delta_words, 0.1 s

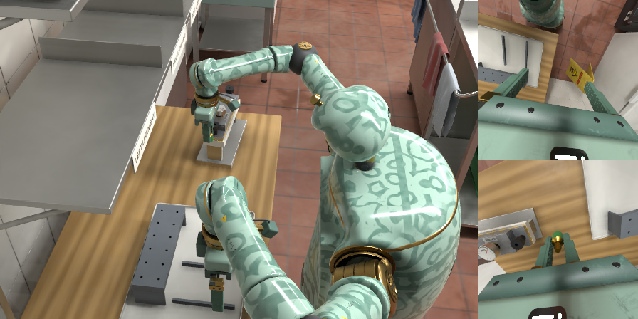R -75 1024 1274, 0 100 -1, -20 -1 -98, 21. L -18 869 646, 0 100 0, -11 0 -99, 110. Base. Camera 1221, 1 66 75, 100 -2 0

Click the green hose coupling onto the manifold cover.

R right 8 up 8 away 53 cw 1 close 12 B500500500
